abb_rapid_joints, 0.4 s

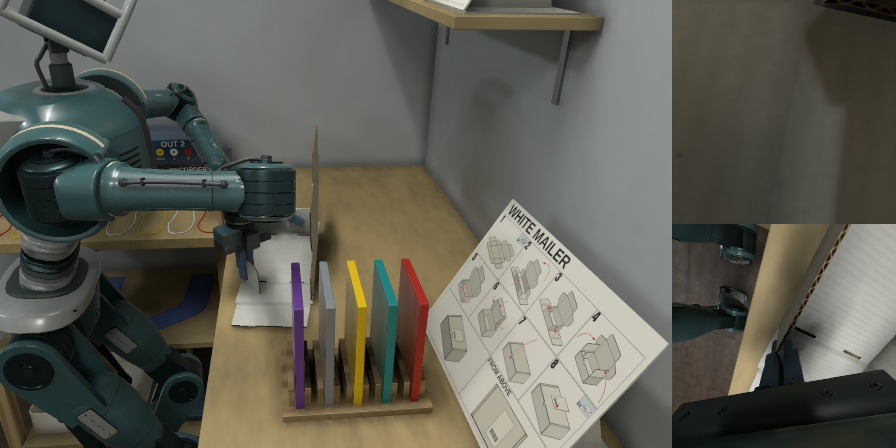R joints 92 16 -110 117 -99 71 -16, 323 -15 37, 3 1 -100, 89 46 3, 2. L joints 70 66 -111 124 -15 -44 99, 472 215 42, 83 -26 -49, 29 96 -2, 2. Torso joints 385. Base. Camera 294 -1061 664, 19 88 -44, 98 -20 2
T_ROB_R: MoveAbsJ [91.9,16.4,-110.5,116.6,-99.3,71.3,-15.9], vmax, fine, tool0;
T_ROB_R: g_MoveTo 2.2;
T_ROB_L: MoveAbsJ [69.7,66.4,-110.5,124.2,-15.2,-43.6,99.2], vmax, fine, tool0;
T_ROB_L: g_MoveTo 2.1;
Set_torso [385.3];
Set_base [0.0,0.0,0.0];

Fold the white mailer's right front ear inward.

T_ROB_R: MoveAbsJ [92.9,12.9,-110.1,110.1,-94.6,71.0,-57.0], vmax, fine, tool0;
T_ROB_R: g_MoveTo 0.1;
T_ROB_L: MoveAbsJ [68.2,67.3,-109.6,123.3,-20.3,-42.0,102.1], vmax, fine, tool0;
T_ROB_L: g_MoveTo 0.0;
Set_torso [381.2];
Set_base [0.1,0.0,0.0];
